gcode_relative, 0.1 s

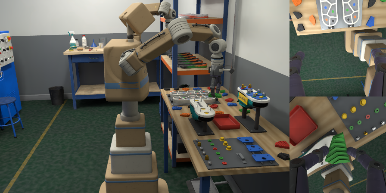R 451 -292 241, 0 0 -100, -57 -82 0, 33, tips 0 -25 146, 0 25 146. L 286 373 385, 0 0 -100, 0 -100 0, 126, tips 0 75 146, 0 -74 147. Base. Camera 80 -1617 649, 1 95 -30, 100 -2 -2

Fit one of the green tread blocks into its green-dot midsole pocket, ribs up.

T1 G91 G1 X-16.1 Y11.7 Z-3.8 A0.0 B0.0 C0.0 S17.8
